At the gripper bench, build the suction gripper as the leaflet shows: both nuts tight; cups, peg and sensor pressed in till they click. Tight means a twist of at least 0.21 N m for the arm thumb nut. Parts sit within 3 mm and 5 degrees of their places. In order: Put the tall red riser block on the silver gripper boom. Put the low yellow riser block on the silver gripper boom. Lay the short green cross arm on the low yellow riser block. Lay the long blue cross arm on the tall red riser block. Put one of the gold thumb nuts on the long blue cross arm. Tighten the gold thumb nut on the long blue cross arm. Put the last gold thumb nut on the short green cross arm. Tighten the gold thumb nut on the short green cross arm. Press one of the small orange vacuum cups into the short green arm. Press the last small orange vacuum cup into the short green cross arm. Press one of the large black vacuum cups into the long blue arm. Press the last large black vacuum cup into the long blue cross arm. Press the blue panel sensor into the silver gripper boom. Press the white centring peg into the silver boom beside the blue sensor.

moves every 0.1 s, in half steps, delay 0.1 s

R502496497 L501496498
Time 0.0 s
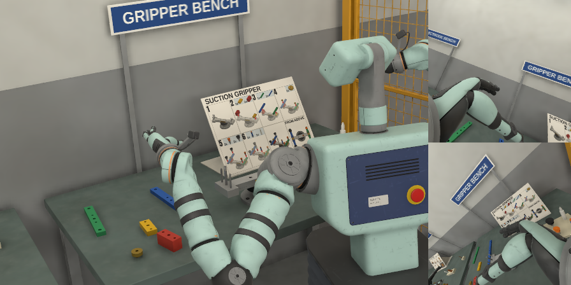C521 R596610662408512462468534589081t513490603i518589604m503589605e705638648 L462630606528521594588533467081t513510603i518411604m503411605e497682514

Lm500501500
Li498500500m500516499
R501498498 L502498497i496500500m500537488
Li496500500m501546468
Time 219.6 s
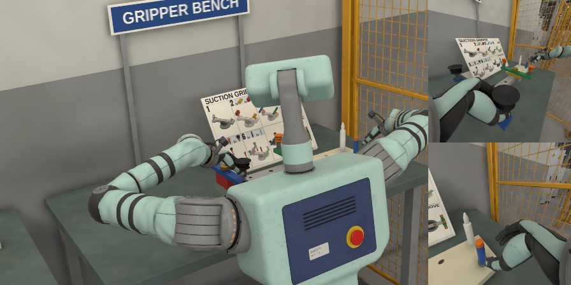C521 R625690728439571536551500586037t513515605i518564605m504564606e637640621 L510670631573568498499498400012t513474604i517449604m503450605e425653556

L499504496
L499504496
L499504496
L499504496
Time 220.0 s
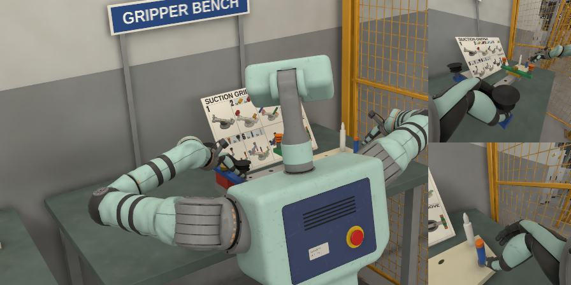C521 R625690728439571536551500586037t513515605i518564605m504564606e637640621 L510671631573568498499498400012t513474604i517449604m503450605e425654556

L499504496
L499496496
hold
hold
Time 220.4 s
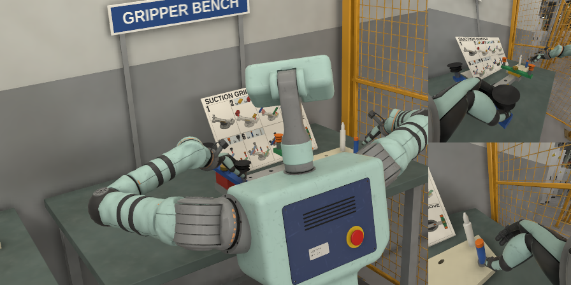C521 R625690728439571536551500586037t513515605i518564605m504564606e637640621 L510671631573568498499498400012t513474604i517449604m503450605e425654556

hold
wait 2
L499490496t500480493
L499486496
L500488498
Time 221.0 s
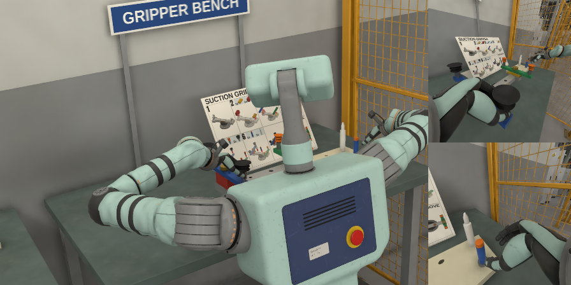C521 R625690728439571536551500586037t513515605i518564605m504564606e637640621 L510670631573569498499498400012t513474604i517449604m503450605e425653556

L500492498
hold
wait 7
L499498496
L499500496500500498500
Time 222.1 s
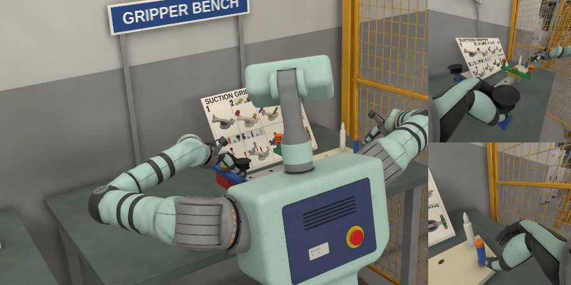C521 R625690728439571536551500586037t513515605i518564605m504564606e637640621 L510669631573569498499498400012t512474604i517449604m503450605e425653556

L500502498
L500502498
L499502496
L499504496
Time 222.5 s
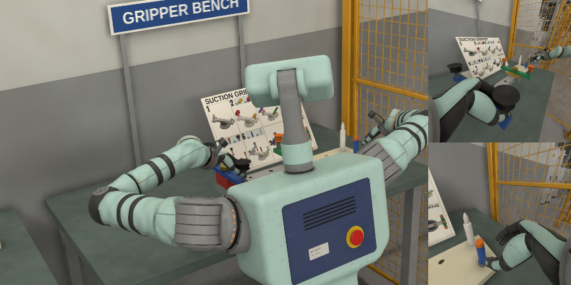C521 R625690728439571536551500586037t513515605i518564605m504564606e637640621 L510670631573568498499498400012t512474604i517449604m503450605e425653556

L499504496
L499504496
L500504498
L500502498
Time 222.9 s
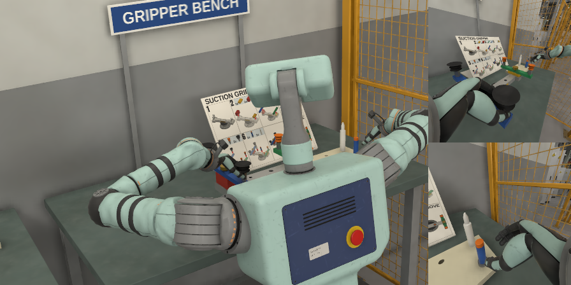C521 R625690728439571536551500586037t513515605i518564605m504564606e637640621 L510672631573568498499498400012t512474604i517449604m503450605e425654556

hold
hold
L499502496
L499506496
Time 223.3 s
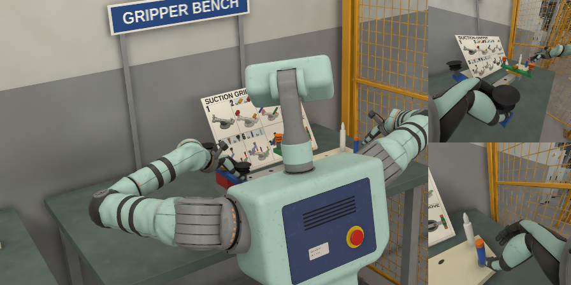C521 R625690728439571536551500586037t513515605i518564605m504564606e637640621 L510673631573568498499498400012t512474604i517449604m503450605e426655556

L499506496
L499508496
L499510496
L499514496
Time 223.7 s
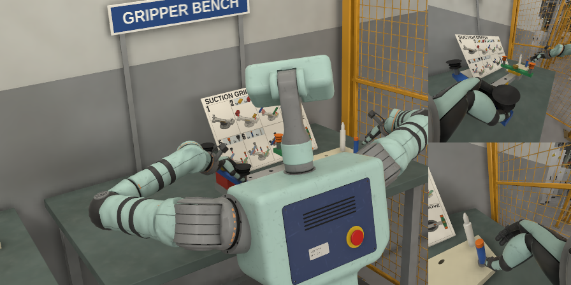C521 R625690728439571536551500586037t513515605i518564605m504564606e637640621 L510674631574568498499498400012t512474604i517449604m503450605e426656556

hold
L499512496t503480493m500507498
L499506496
L499498496
L499494496
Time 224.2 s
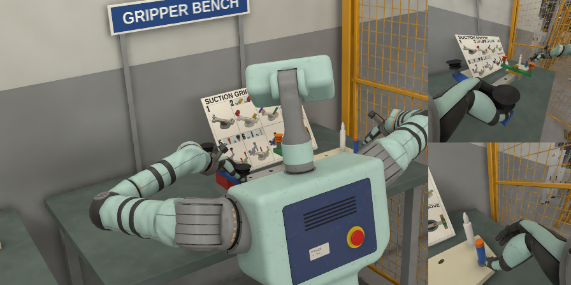C521 R625690728439571536551500586037t513515605i518564605m504564606e636640621 L510674631574568498499499400012t513474604i517449604m504450605e426656556

L499492496
hold
hold
L499496496
L499498496
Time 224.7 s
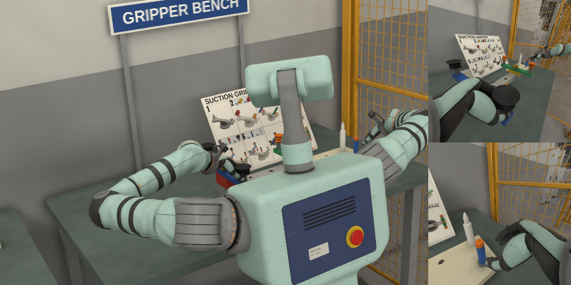C521 R625690728439571536551500586037t513515605i518564605m504564606e637640621 L510674631573568498499498400012t512474604i517449604m503450605e425656556

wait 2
Lt501490497i500506498m500504498
Lt499500500i500501500m500501500
Lt500501500i500499500m500499500
Lt500501500i500499500m500498500
Lt500502500i500498500m500497500
Lt500502500i500497500m500497500
Lt500508500i500490500m500489500
Lt501511500i501486500m500483500
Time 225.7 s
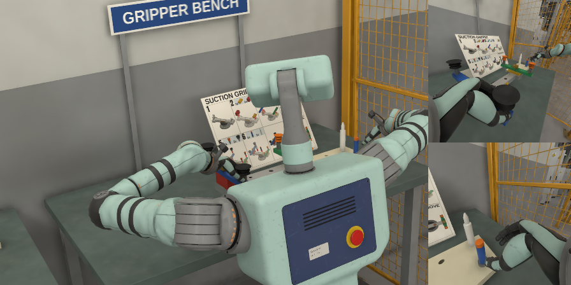C521 R625690728439571536551500586037t513515605i518564605m504564606e637640621 L510674631573568498499498400018t512477604i517445605m503447605e426656556

Li501491500m500483500
Lm500487500
Lm500492500
hold
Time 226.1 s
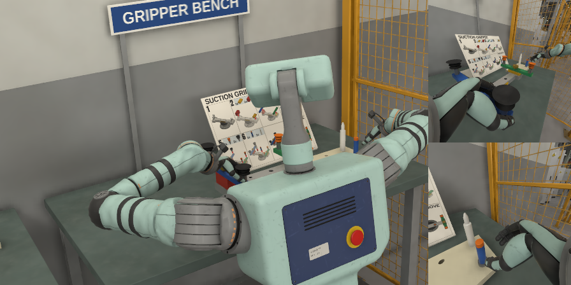C521 R625690728439571536551500586037t513515605i518564605m504564606e637640621 L510674631573568498499498400043t513487604i518434605m504430604e426656556

Lm500499500
Lm500501501
Lm499502501
L497496496m499504501
L485496497m499504500
L469496498m499505500
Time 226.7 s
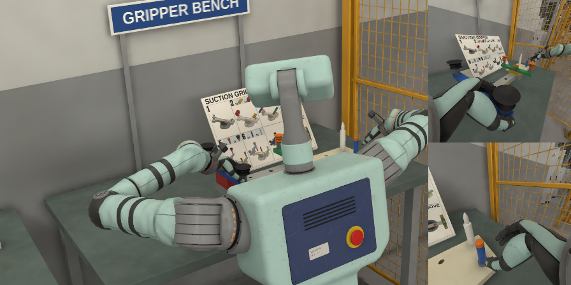C521 R625690728439571536551500586037t513515605i518564605m504564606e637640621 L509674631573568498499498400044t513488604i518434605m504429605e425656556

L447494499
L429488500m500503500
L421476502
L420464500m501500500
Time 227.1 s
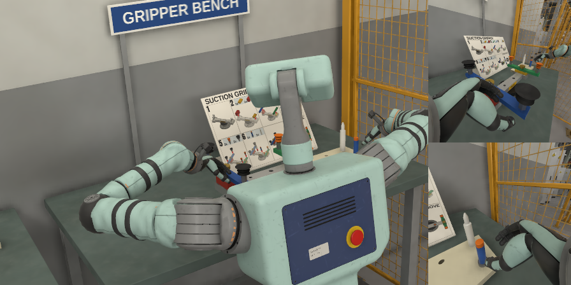C521 R625690728439571536551500586037t513515605i518564605m504564606e637640621 L496672631573568498499498400042t513488604i518434605m503433605e421655550

L422454500
L425444501
L431444502
L437448501
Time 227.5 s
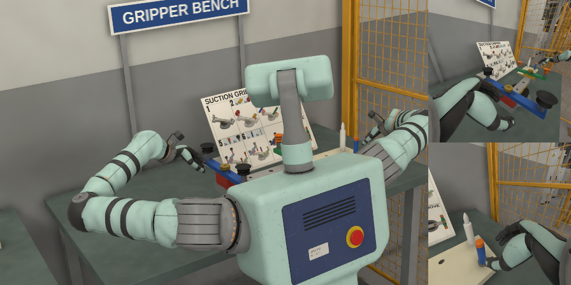C521 R625690728439571536551500586037t513515605i518564605m504564606e637640621 L479662632573568498499498400042t513488604i518434605m504433605e416650544

L449458500500498500500
L463470499
L479482498
L493492497
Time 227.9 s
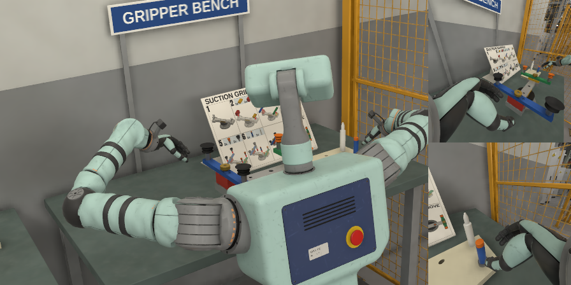C521 R625690728439571536551500586037t513515605i518564605m504564606e637640621 L469654632574568498500498400042t513488604i518434605m504433605e415646542

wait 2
L499496496
R498496498
R483504506
R468516515
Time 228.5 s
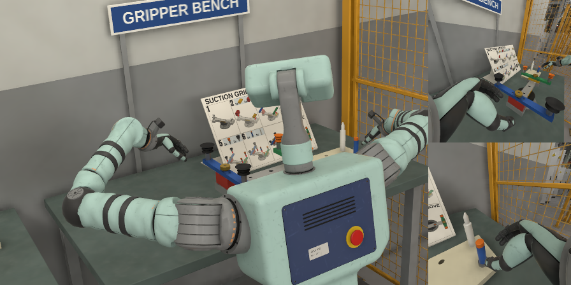C521 R624691729439571536551500586037t513515605i518564605m504564606e636640621 L468654632573568498500498400042t513488604i518434605m504433605e415646542

R465516519
R471514516
R481506508
hold
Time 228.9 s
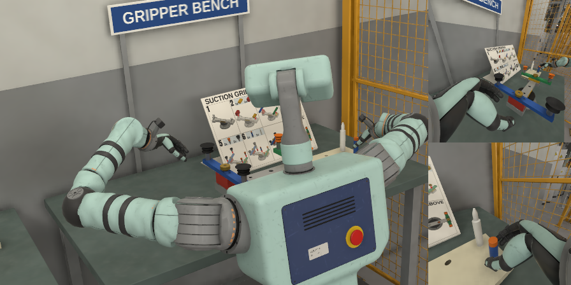C521 R617695733439571536551500586037t513515605i518564605m504564606e632644625 L468654633573568498500498400042t513488604i518434605m504433605e415646542

R499496496
hold
hold
hold
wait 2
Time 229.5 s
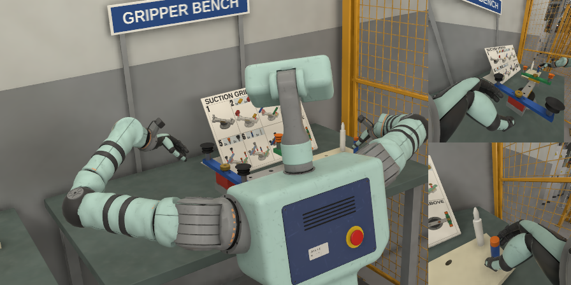C521 R617695733439571536551500586037t513515605i518564605m504564606e631644626 L468654632573568498500498400042t513488604i518434605m504433605e415646542

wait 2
R499494496t500503500i500498500m500498500
R501494496502498502500t500506500i500495500m500494500
Rt500507500
R499496494500500500500t500506500i500495500m500494500
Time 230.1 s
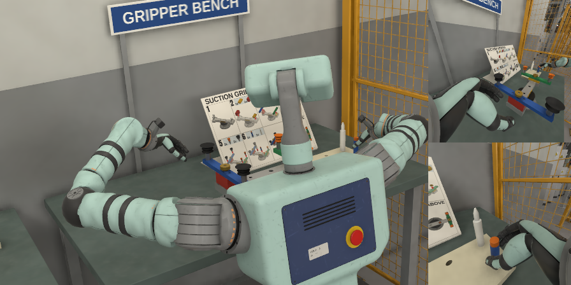C521 R617695733439570536550500586029t513519605i518561605m504560606e631645625 L468654632573568498500498400042t513488604i518434605m504433605e415646542

R499494496t500506500i500495500m500494500
R499494496t500505500i500495500m500494500
Rt500506499i500495500m500494499
Rt500506499i500495500m500494499
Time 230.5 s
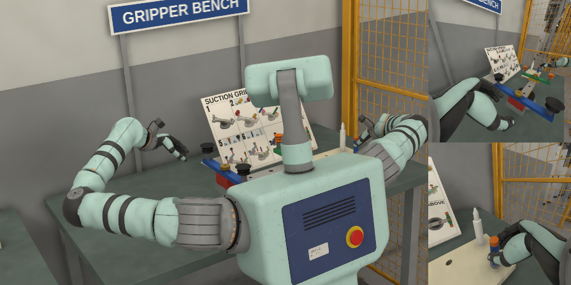C521 R617695733439570536551500586016t513525605i518555605m504553606e631644625 L468654632573568498500498400042t513488604i518434605m504433605e415646542

Rt500501500i500495500m500499500
Rt500504499i499498499m500499499
Rt501511496i499495498m500497498
Rt502518494i499491497m500494498
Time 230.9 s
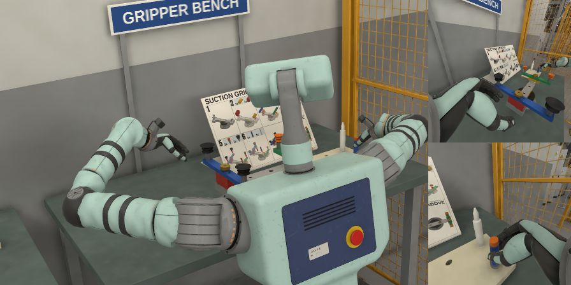C521 R617695733439570536551500586014t513526605i518553605m504552605e631644625 L468654632573568498500498400042t513488604i518434605m504433605e415646542

Rt502518493i500489496m500493497
hold
Rt501517494
Ri499489496
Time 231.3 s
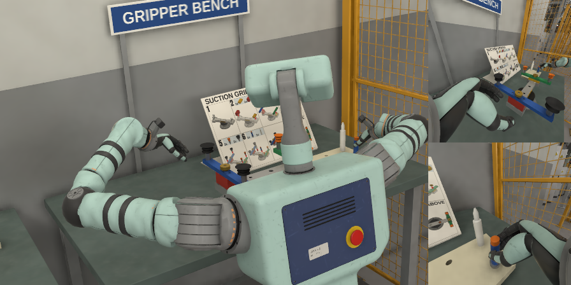C521 R617695733439570536551500586011t513528604i518552605m503551605e631644625 L469654632573568498500498400042t513488604i518434605m504433605e415646542

R499492496m500494498
R499474496
R495454495
R475434489496496501500
